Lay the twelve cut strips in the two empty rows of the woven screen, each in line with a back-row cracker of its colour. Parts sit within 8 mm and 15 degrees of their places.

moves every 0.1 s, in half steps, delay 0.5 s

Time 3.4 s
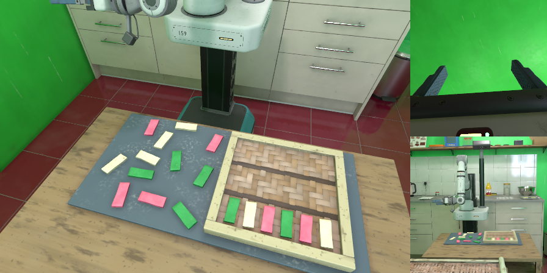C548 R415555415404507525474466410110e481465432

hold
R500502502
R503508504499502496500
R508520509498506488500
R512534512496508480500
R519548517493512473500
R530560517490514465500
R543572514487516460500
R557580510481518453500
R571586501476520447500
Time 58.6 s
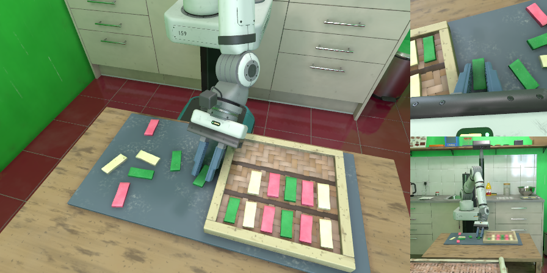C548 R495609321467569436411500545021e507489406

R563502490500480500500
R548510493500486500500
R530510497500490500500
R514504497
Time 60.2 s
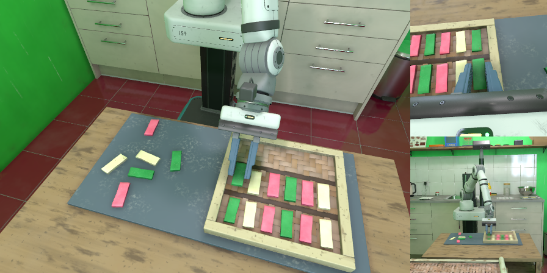C548 R514608318481569431404500527021e514489407

hold
R500500500500500500510
R500500500500500500503
hold
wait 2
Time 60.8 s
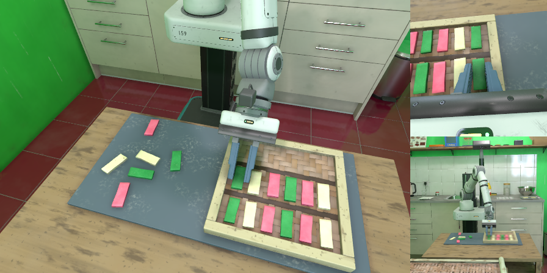C548 R514609318481569430404500527021e514490406

hold
hold
R500486500
R498472500500498500500
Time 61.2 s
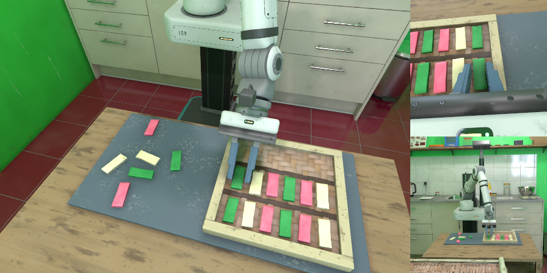C548 R514609318481569430404500527024e514490406

R489466504500490500500
R475470509500480500509
R463478511500472498500
R456486514502466498500
R454492517502464500500
R456494516500464500500
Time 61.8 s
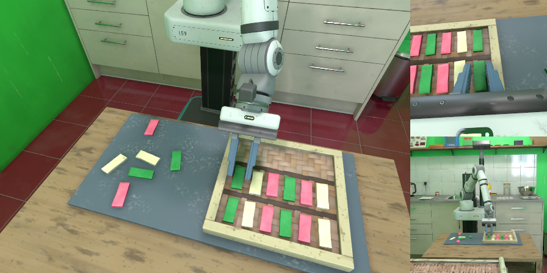C548 R513603318484569430402500522024e512486408

R456498516500464500500
R454498517500462500500
R452498517500460500500
R452500517500460500500
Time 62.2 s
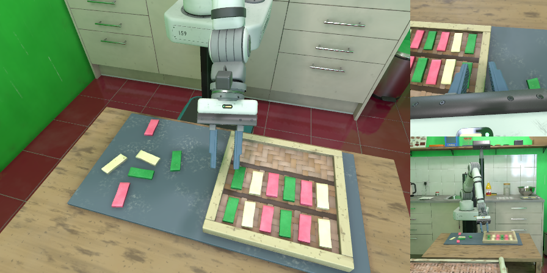C548 R504601321499569428400500501033e501481411

R454502517500460498500
R454504517502460498500
R453504519502460500500
R453504519500460500500
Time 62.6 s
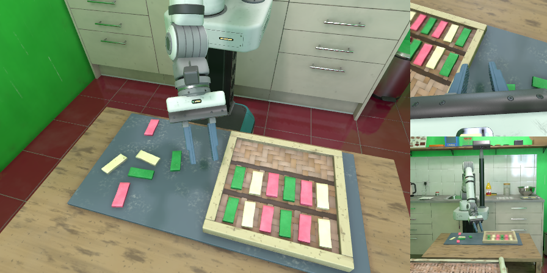C548 R493600325521569431404500471033e488480412

R453504519500460500500
R453508519500462500500
R452508517500462500500
R453508519500460500500
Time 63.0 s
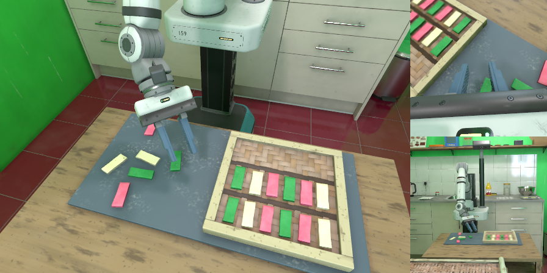C548 R484601328538570439415500448033e475483413

R454508517500464500500
R458510516500468500500
R470508512500476500500
R479506508500484500500
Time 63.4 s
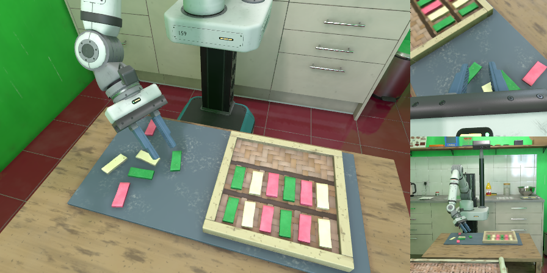C548 R473602332555570454435500424033e464488412

R489504504500490500500
hold
hold
hold
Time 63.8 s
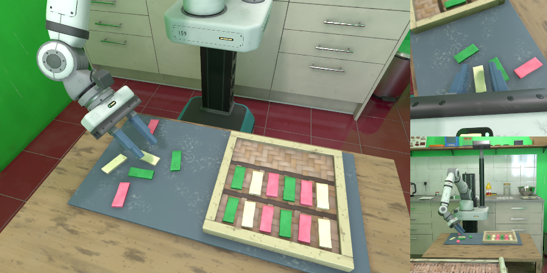C548 R465604335563570466452500412033e457495410

hold
R506512499
R512524498500502500500
R514530497
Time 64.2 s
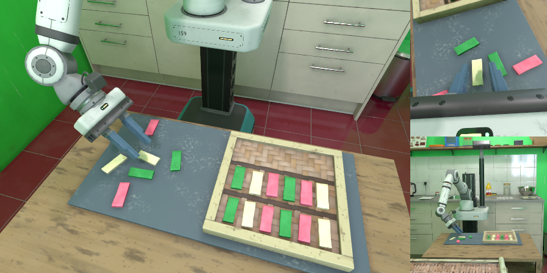C548 R463605335564570468456500410033e455497410

R510528498
R504520499
R502510500
R500502500
hold
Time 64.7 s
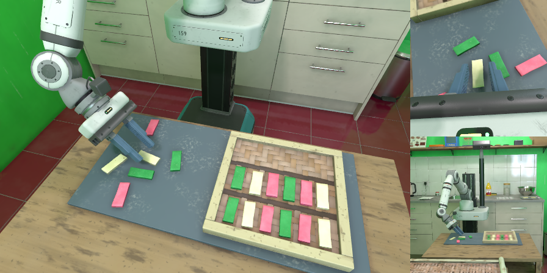C548 R466610335564570468455500411033e456499408

R500500500500500500485
hold
hold
hold
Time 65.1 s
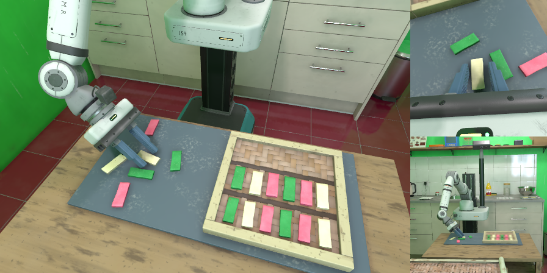C548 R466612335564570468455500411033e456501407

hold
hold
R500500502500500500496
hold
hold
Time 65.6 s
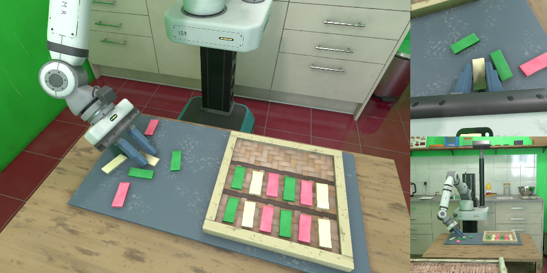C548 R466612335564570468455500411022e456501407

hold
R500486500
R502470500500502500500
R516454497500508500500
R536450495500514500500
R562454493500524500500
R582462491500534500500
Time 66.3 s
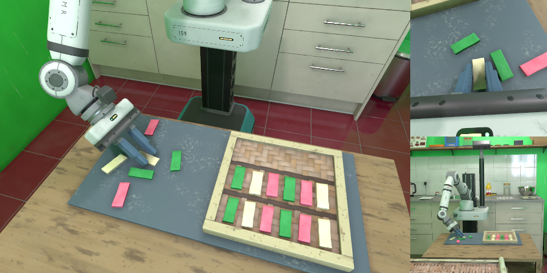C548 R466611335564570468455500411021e456500407

R592472491500538502500
R592480491500538502500
R590488492500538500500
R590492490498540500500
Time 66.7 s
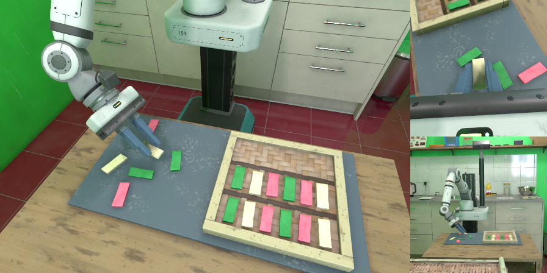C548 R473602334560570461446500416021e462490411

R592494491498540500500
R590496492500538500500
R586498490500538500500
R584502491500538500500
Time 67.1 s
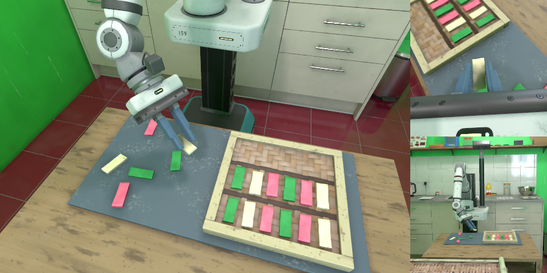C548 R493597332547570446424500435021e478480415

R578502492500534502500
R572502493500532500500
R568502494500532500500
R568504494500530500500
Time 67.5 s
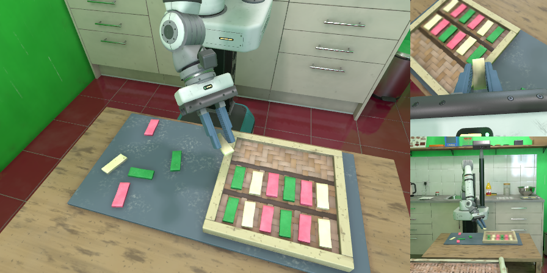C548 R512596330530570435409500458021e495476416

R570506491500530500500
R570508491498532500500
R574508493498534500500
R574510493500532500500
